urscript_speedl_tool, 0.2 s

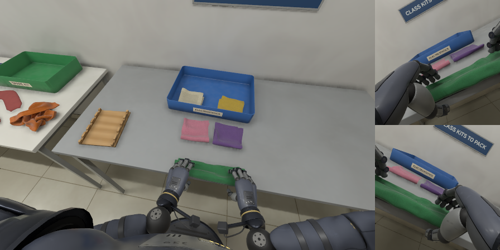R 171 616 193, -14 82 55, 16 -53 83, 59, tips 15 10 125, 21 84 125, 4 84 126, -13 85 122, -28 86 109. L 10 616 224, 33 82 47, -16 54 -83, 58, tips 15 -10 124, 21 -83 125, 4 -84 126, -13 -84 122, -27 -86 109. Base. Head 10 52. Camera 640, 0 79 61, 100 0 0

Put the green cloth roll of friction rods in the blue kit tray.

speedl(in_tool([-0.007, 0.004, 0.013, 0.00, 0.00, 0.00]), a=5) # right
rq_move(118) # right
set_thumb([0.004, 0.032, 0.000]) # right
set_index([0.000, -0.021, 0.000]) # right
set_middle([0.000, -0.010, 0.000]) # right
set_ring([0.000, -0.012, 0.000]) # right
set_little([0.000, -0.014, 0.000]) # right
speedl(in_tool([-0.004, -0.005, 0.009, -0.04, 0.01, -0.02]), a=5) # left
rq_move(104) # left
set_thumb([0.000, -0.006, 0.000]) # left
set_index([0.000, 0.006, 0.000]) # left
set_middle([0.000, 0.000, 0.000]) # left
set_ring([0.000, 0.009, 0.000]) # left
set_little([0.002, 0.007, 0.000]) # left
set_base([0.000, 0.000, 0.00])
set_head([0.00, 0.00])
